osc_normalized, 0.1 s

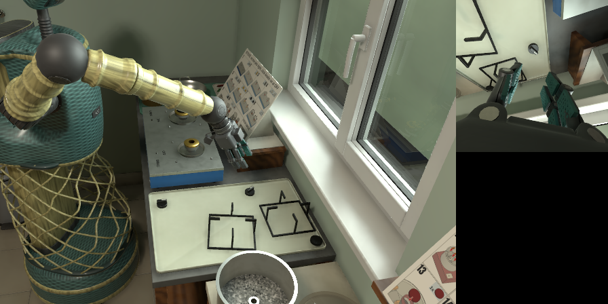R 812 -109 188, 43 22 -88, 5 96 26, 48. Base. Camera 982 -1243 1006, -16 81 -57, 97 23 5

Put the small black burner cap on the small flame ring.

[0.118, -0.128, -0.003, -0.026, -0.063, 0.079, 0.15, 0.000, 0.000, 0.000]
